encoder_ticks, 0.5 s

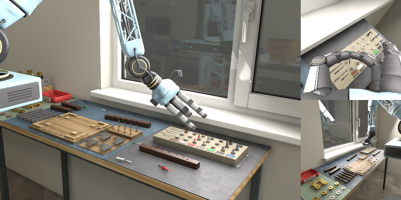R joints 22 42 -14 127 10 -33 93, 608 -431 124, 48 -55 -68, -69 -72 9, 0, tips 0 -14 157, 30 99 175, 0 7 160, -30 102 174. Torso joints 513. Camera -450 -945 509, 80 53 -27, 55 -83 2
2296,2523,1890,3493,2165,1669,3102,0,0,-14,157,30,99,175,0,7,160,-30,102,174,513

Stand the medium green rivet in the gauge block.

2262,2677,1802,3343,2426,1576,3128,0,0,-10,155,30,99,175,0,1,156,-30,108,170,513
